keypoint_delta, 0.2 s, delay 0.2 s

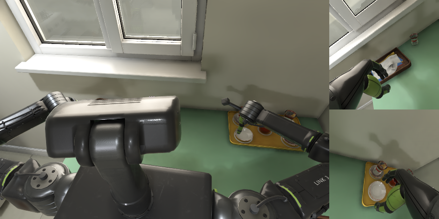R 317 713 582, -5 100 3, 60 0 80, 67, tips 15 6 124, 24 88 125, 7 88 125, -10 40 66, -22 40 59. L -318 639 581, 12 99 -1, -23 2 -97, 21, tips 15 -29 124, 23 -65 126, 7 -65 125, -10 -40 66, -21 -39 60. Base. Camera 819, -3 71 70, 100 5 0

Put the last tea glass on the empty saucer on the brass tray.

R412510532498501495500501505t500500500i500500500r500500500l501500499 L500500500500500505498500496t500501500i500499500m500500500r500500500l500500500 B500500500
